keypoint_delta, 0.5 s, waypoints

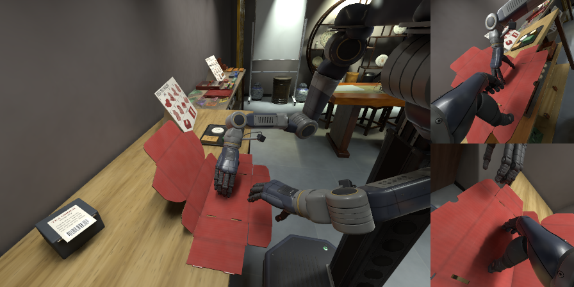R 35 499 565, -10 99 2, -21 0 -98, 90, tips 15 -6 125, 21 99 126, 4 99 125, -13 100 122, -27 99 105. L 138 447 406, -21 93 28, 57 36 -74, 64, tips 15 -7 125, 21 -86 126, 4 -86 126, -12 -87 121, -28 -89 109. Base. Camera 1317, -2 49 87, 100 4 0

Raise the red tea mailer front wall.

R500515500499499495501499504t500500499i500500499m499501500r500500500l500500500 L527564519476497534489465536t500500500i500499500m500500500r500500500l500500500 B500500500
